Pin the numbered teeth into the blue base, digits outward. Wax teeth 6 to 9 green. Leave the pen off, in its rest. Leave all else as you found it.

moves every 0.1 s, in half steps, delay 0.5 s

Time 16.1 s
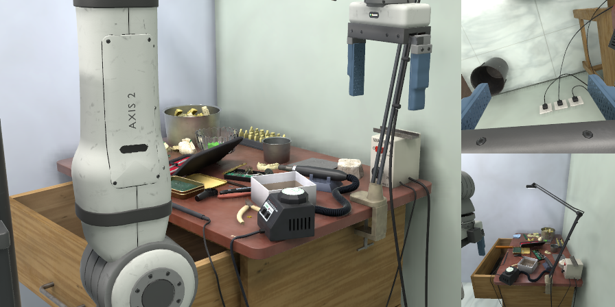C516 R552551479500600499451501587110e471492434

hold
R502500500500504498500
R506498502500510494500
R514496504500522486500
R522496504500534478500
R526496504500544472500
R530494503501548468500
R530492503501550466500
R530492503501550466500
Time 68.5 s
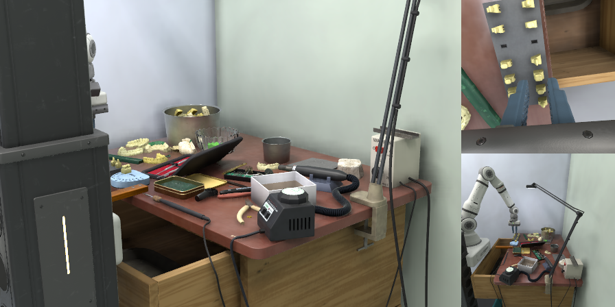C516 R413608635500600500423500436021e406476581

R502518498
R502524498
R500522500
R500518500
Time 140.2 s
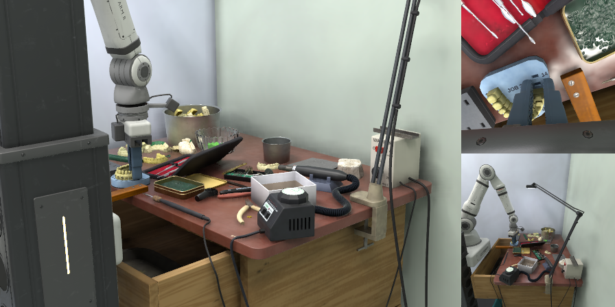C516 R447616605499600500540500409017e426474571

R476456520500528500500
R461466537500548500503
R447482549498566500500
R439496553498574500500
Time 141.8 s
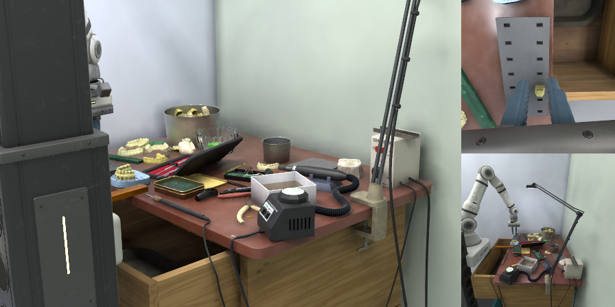C516 R416609632501600500426500433021e408474579

hold
R500508500
R500518500500502500500
R500524498
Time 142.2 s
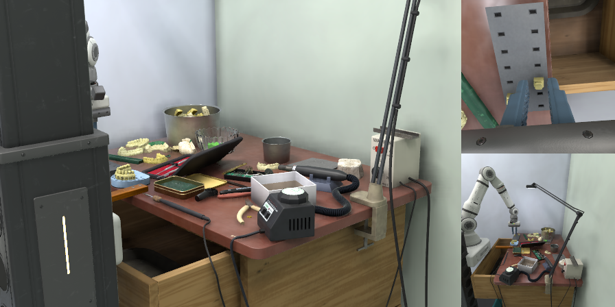C516 R415609633500600500424500435021e408475580

R502522498
R502518500
R500512502
hold
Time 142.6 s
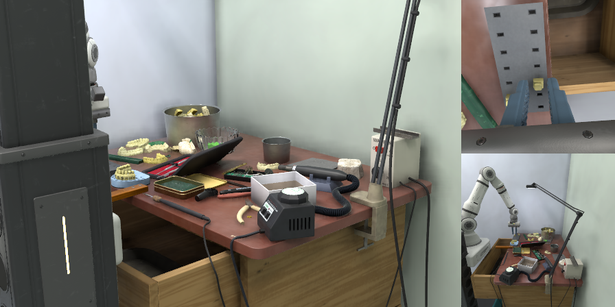C516 R415611633500600500424500435021e408475580

hold
R500500498500500500479
hold
R500500500
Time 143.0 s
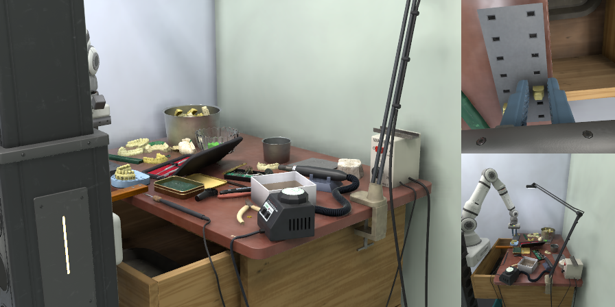C516 R416615632500600500424500436021e408477584

hold
hold
hold
hold
hold
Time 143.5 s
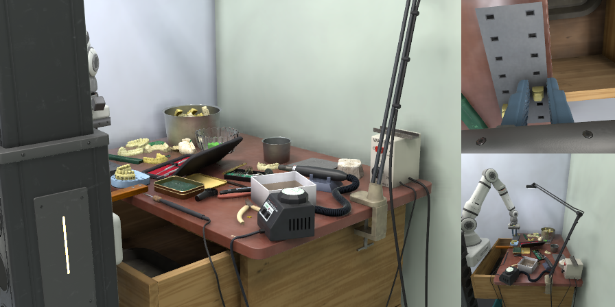C516 R415615632500600500424500436015e408478585

R500484500
R502466498500498500500
R512448494500488500500
R524444486500472500500
R542460473500452500500
R553484463500436502500
R563498459500426502500
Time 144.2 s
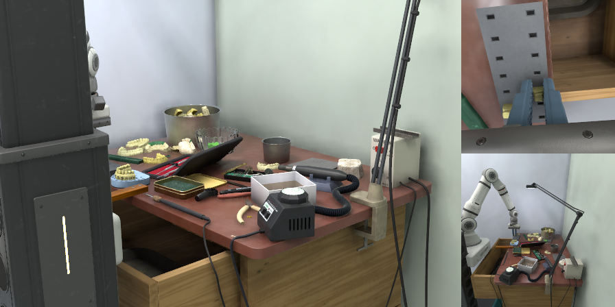C516 R415614633500600500424500436012e408477584

R563502459500424500500
R563500459502424500500
R563500459502424500500
R563500457500424500500
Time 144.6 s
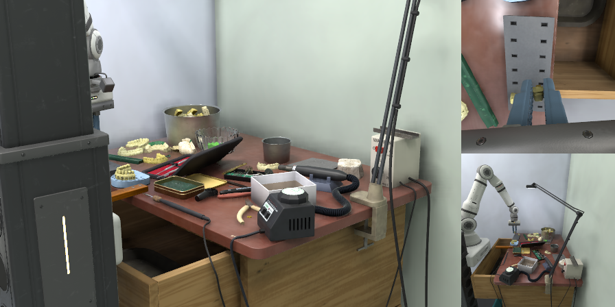C516 R420605630500600500437500423012e409472574

R563500457498424500500
R559502461498426500500
R553508465500434502500
R542514473500458500500
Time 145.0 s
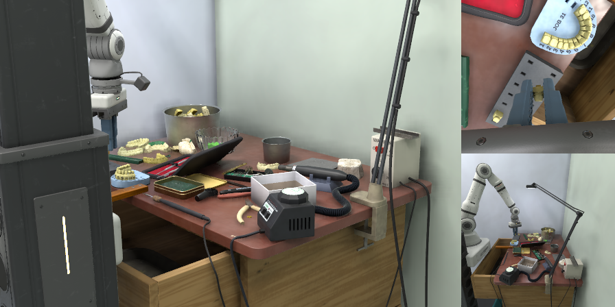C516 R433605621498600500484500401012e414471570

R532520481
R516514490
R506506496500500500500
hold
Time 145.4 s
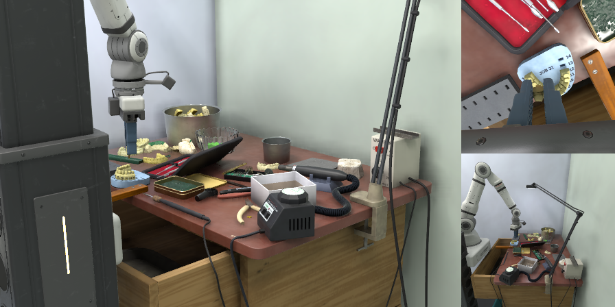C516 R447605612497600499541500409012e421471566

hold
R494510496
R486518490
R482522488
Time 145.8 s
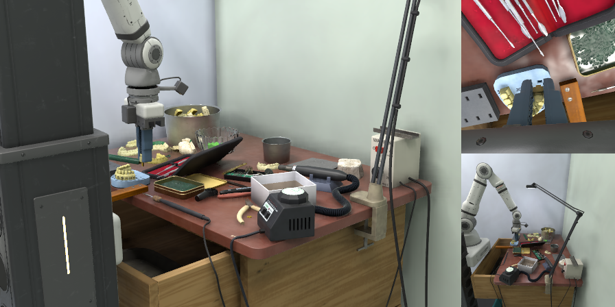C516 R452608609497600498552500415012e424472567

R484520488
R490516492
R494512496
R498508500
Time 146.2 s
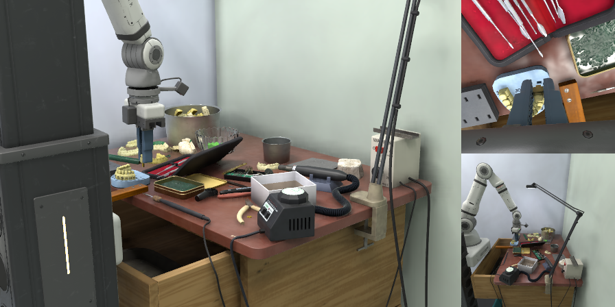C516 R452608608497600499552500415012e425472568

R500506502
R502504502
R500504502
R500506500
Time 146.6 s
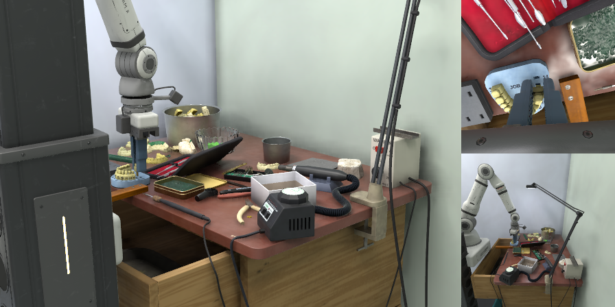C516 R449613606497600499552500415012e425473570

R500508500
R500508500500502498500
R500508500502502496500
hold
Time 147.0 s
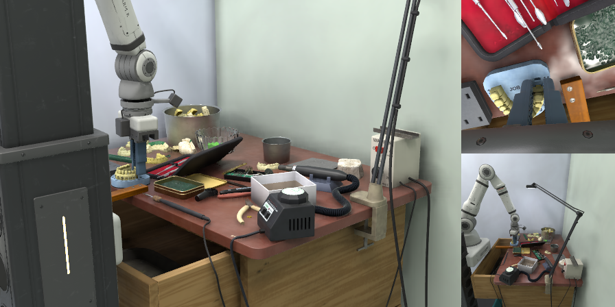C516 R449614606497600498552500415012e426474571

hold
hold
R500502498500498500510
R500502498500500500506
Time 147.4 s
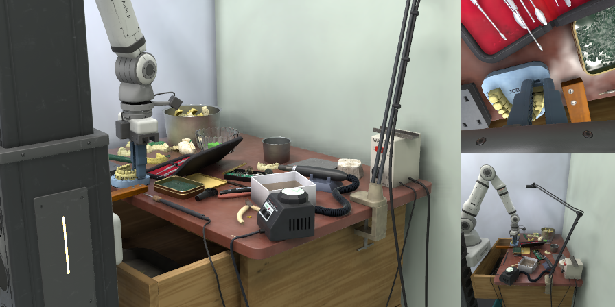C516 R449616606498600499552500414012e426475572

R500502500500500500500
R500500500
hold
R500490500
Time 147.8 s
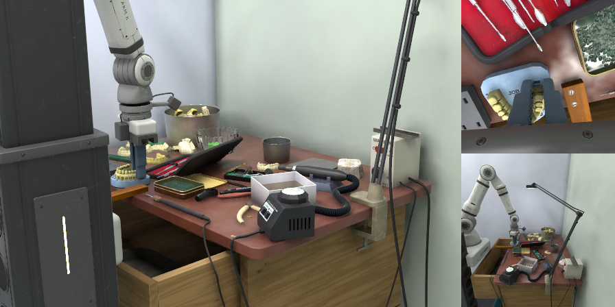C516 R449616606499600499552500414012e426475572

R500476500
R492462508500510500500
R482456520500524500503
R471464539500542500500
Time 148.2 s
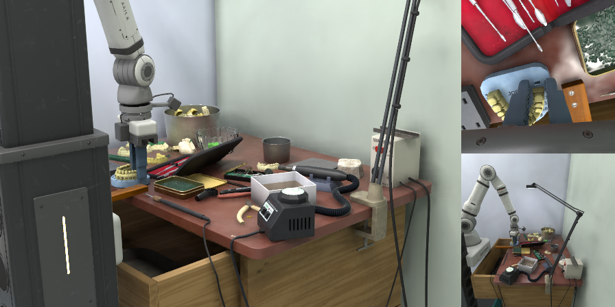C516 R449616606499600500552500415018e426475572

R459482553500558500500
R451496561500570500500
R449502565500572500500
R449500563500574500500
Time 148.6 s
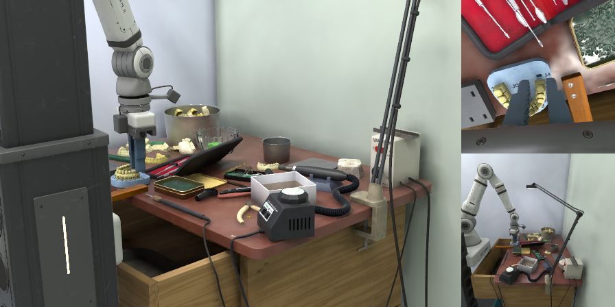C516 R448611607499600500548500412018e424473569

R449500563500574500500
R449500563500574500500
R449500563500572500500
R453500561500570500500
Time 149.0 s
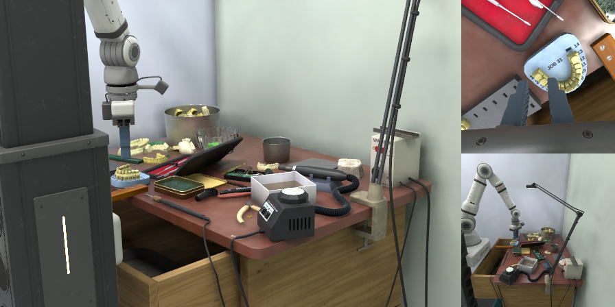C516 R438608620500600500502500400021e417472572

R455502557500566500500
R463506545500550502500
R475512530502528502500
R486510516502512500500
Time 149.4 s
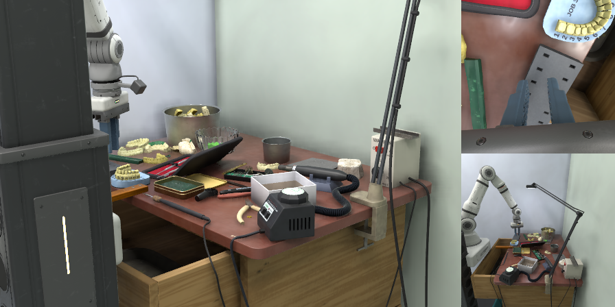C516 R428607632500600500453500412021e413475579

R496506506
hold
R500500500
hold
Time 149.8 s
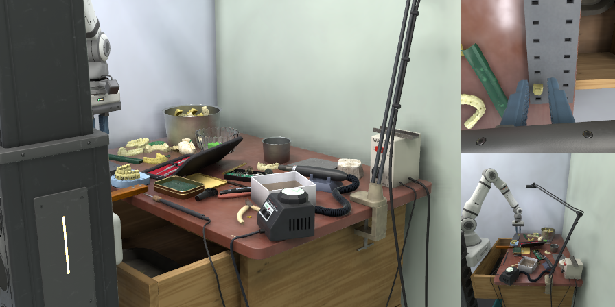C516 R420609642500600500425500434021e410478585

R500504500
R502512500
R502520500
R500524500
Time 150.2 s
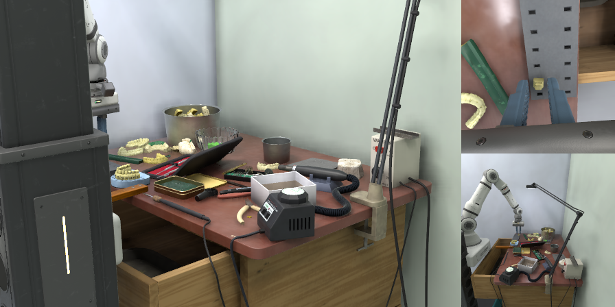C516 R419610643500600500424500435021e410478586

R500522498
R500514498
R500508500
hold
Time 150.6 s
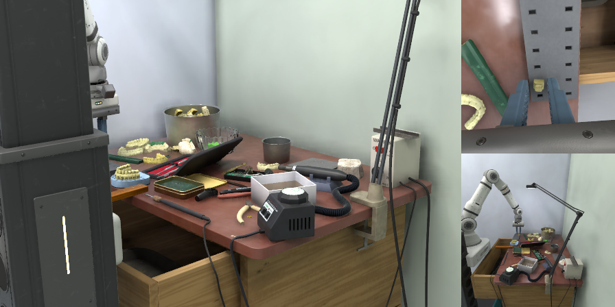C516 R419611643500600500424500435021e410479587

hold
R500498500500502500479
hold
hold
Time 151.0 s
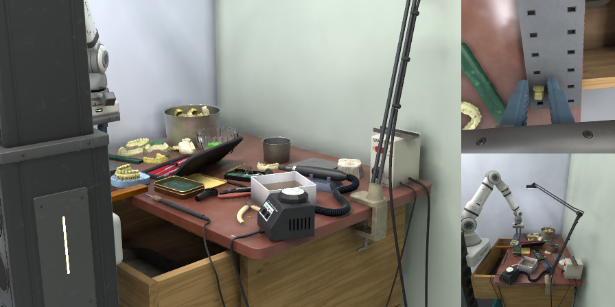C516 R419615643500600500424500435021e410481589

hold
hold
hold
R500484500
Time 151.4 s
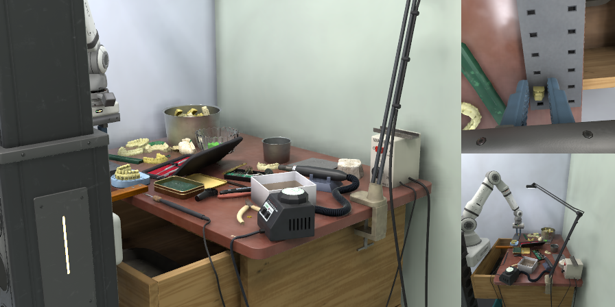C516 R419615643500600500424500435016e410481590

R502466498500496500500
R512448490500484500500
R524444478500470502500
R539462463500450502500
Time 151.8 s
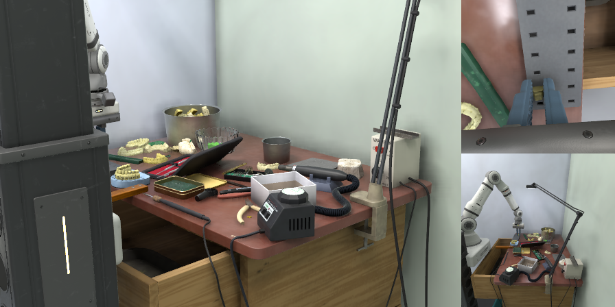C516 R419615643500600500424500435012e410481590

R553484451502432502500
R559498447502424502500
R561500445502422502500
R559500445500422502500
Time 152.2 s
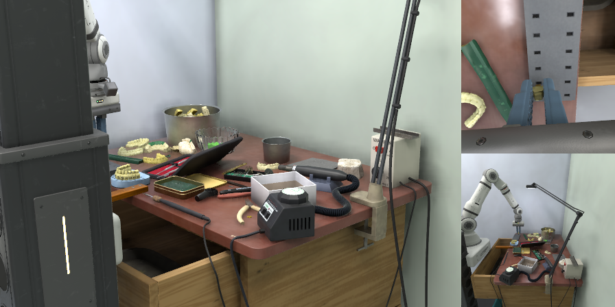C516 R421608641500600500429500430012e410478585

R559500445500420502500
R559500445500420502500
R559500445500422502500
R555504447498426500500
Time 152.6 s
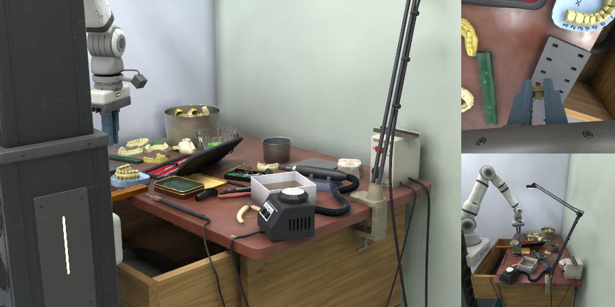C516 R431604632498600501467500405012e414474577

R551506451498432500500
R539514461498456500500
R530520473500480500500
R514516486
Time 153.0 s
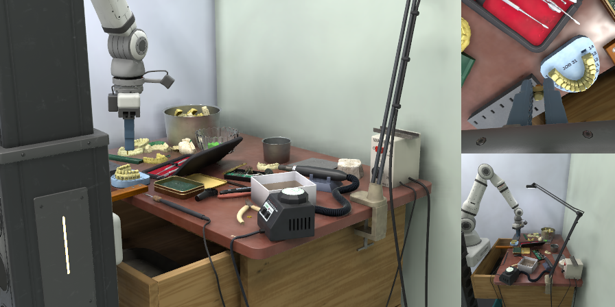C516 R443604621496600499522500402012e419472571

hold
hold
hold
R496508496500504500500
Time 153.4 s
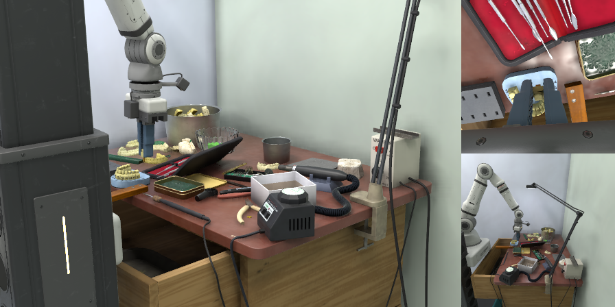C516 R453607611496600497558500418012e425473569

R490518490500506500500
R484522488
R484520488500502500500
R490516492
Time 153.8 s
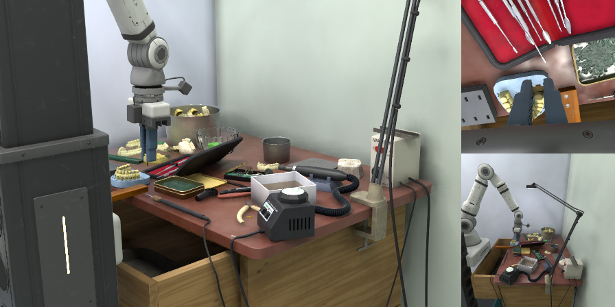C516 R454608610496600497558500419012e426473569

R496512496
R498508498
R498506500
R500504502
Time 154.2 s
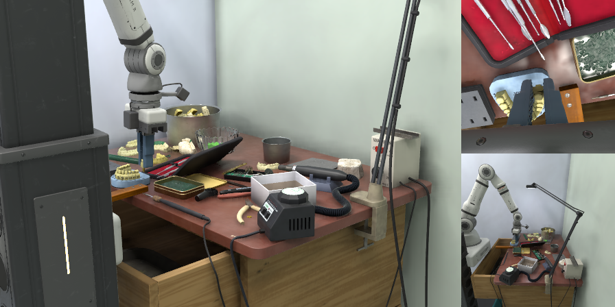C516 R451612608496600497556500417012e427474570

R500504504
R500506502
R500508498502500498500
R500508498504500494500
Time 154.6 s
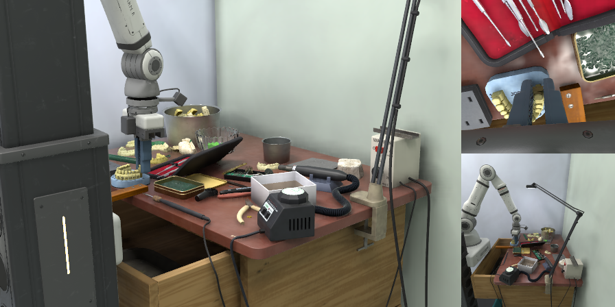C516 R451614608496600497556500417012e427474571

R500506498504500494500
R498504500502500496500
R500502500
hold
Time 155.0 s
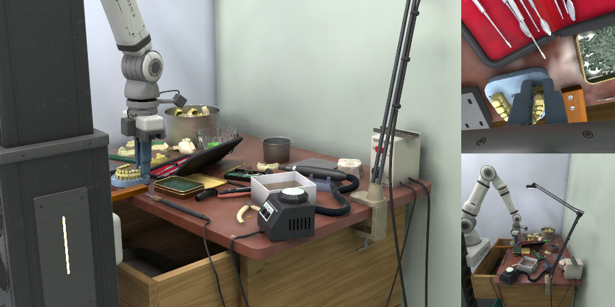C516 R451615608496600497556500417012e428475572

hold
R500500500500500500510
R500500500500500500506
hold
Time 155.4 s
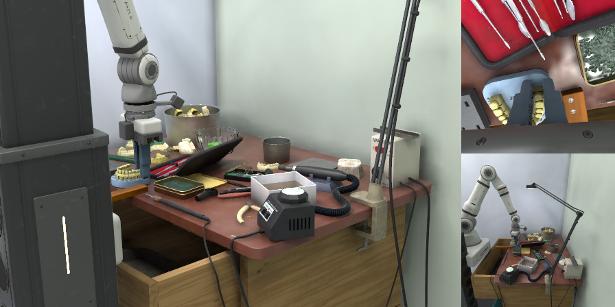C516 R451616608499600499556500417012e427475573

hold
R500492500
R500478500
R492454506
R478428520
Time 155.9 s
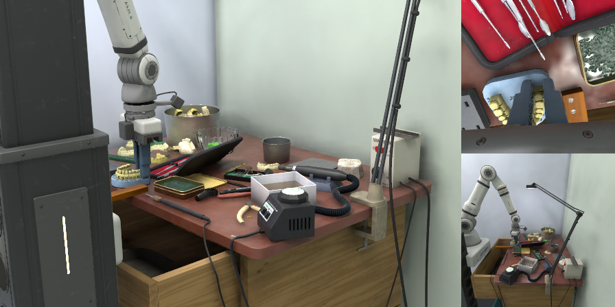C516 R451616608499600499556500417013e427475573

R465428531500514500540
R459456537500540500540
R457484539500562500540
R459498539500572500540
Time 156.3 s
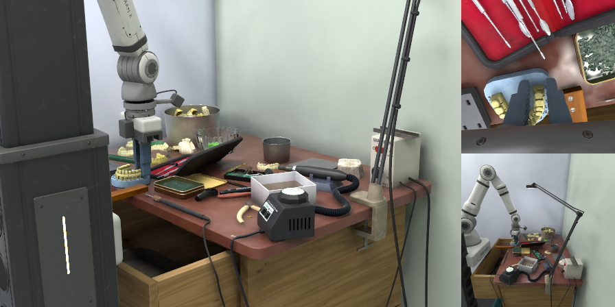C516 R451614608499600499556500417018e426474571

R457500537500574500540
R459500537500574500536
R459500539500574500500
R459500539500574500500
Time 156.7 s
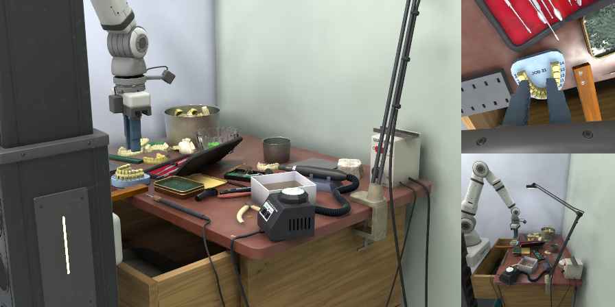C516 R444602614500600500540500408026e417470565

R457500537500574500500
R457500537500574500500
R459504537502568500500
R459514537502558502500
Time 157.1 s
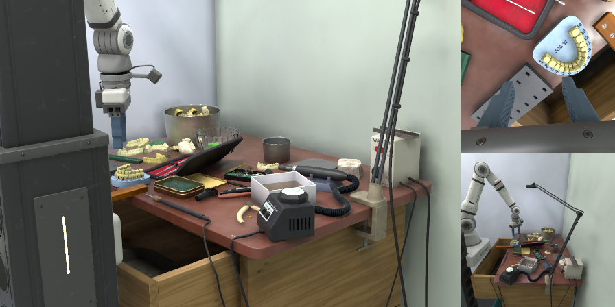C516 R436602621500600500496500400058e415470568

R465524533500542502500
R472528524
R484522514500506500500
R492510506
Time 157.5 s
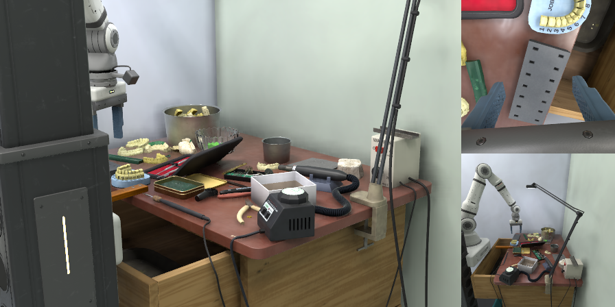C516 R427602628501600499447500415076e411471572

hold
hold
R502514500
R502528500
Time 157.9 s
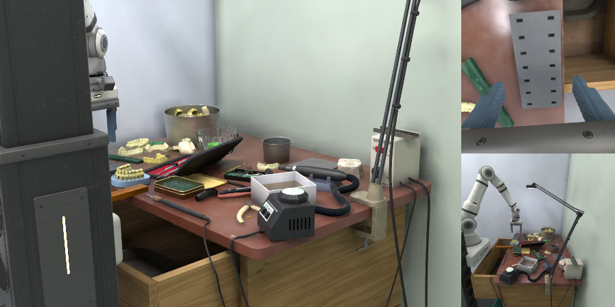C516 R420606635500600500424500435076e409474579

R502540500
R500542498
R500538498
R500530498
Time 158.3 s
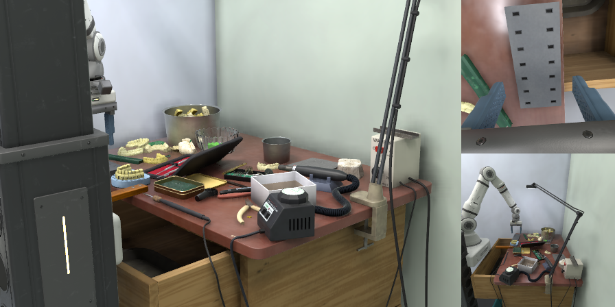C516 R419607636500600500424500435076e409475580

R500516500
R500506500
hold
R500500498500502500475
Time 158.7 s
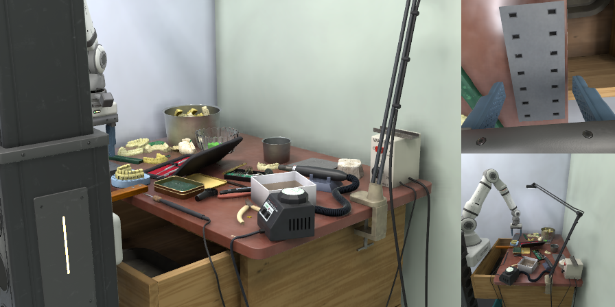C516 R419615636500600500424500435076e410478585

hold
R500500500500500500500
hold
hold
hold
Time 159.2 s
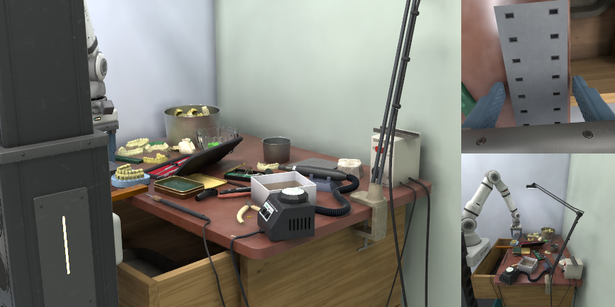C516 R419618636500600500424500435076e411480588

hold
hold
R500482500
R504464502500502500500
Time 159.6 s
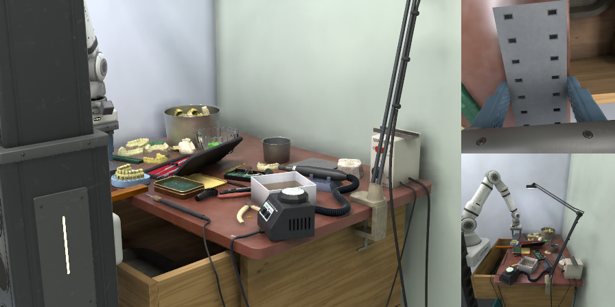C516 R419618635500600500424500435062e411480588

R522452514502514500500
R546452525502530500500
R571458539502544498500
R585466547502552498500
R591470550502558498500
R593472548504558498500
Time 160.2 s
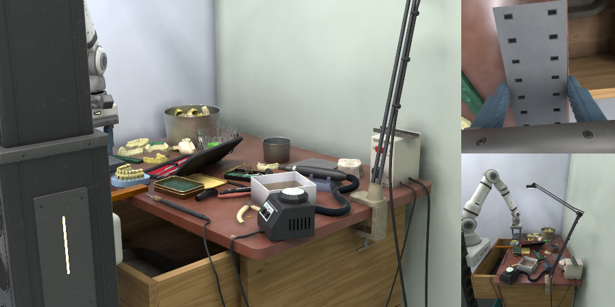C516 R420614636500600500423500436062e410479586

R593472540504558496500
R591474532504558498500
R574478525508558500500
R556484517514556502500
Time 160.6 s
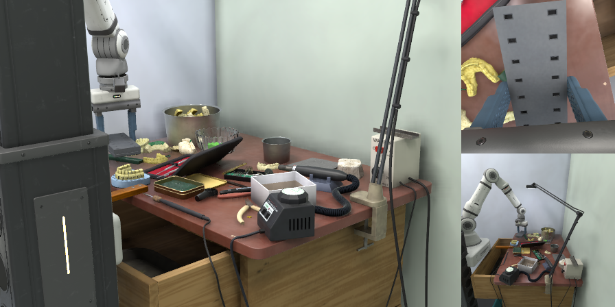C516 R434606644501600502407501464062e415478583

R544488509518554502500
R544488507518554502500
R546488505518554502500
R546488505518556504500
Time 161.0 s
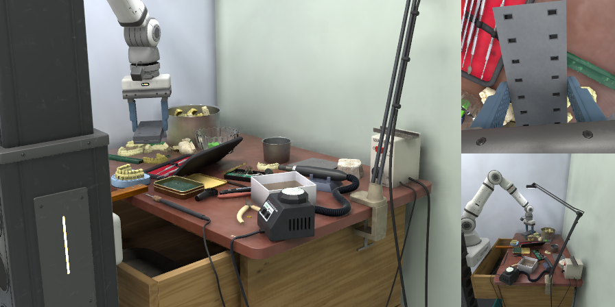C516 R454600652503600504401503510062e424481585

R546488501518556504500
R546488501518556504500
R548488499518554502500
R548488499518554502500
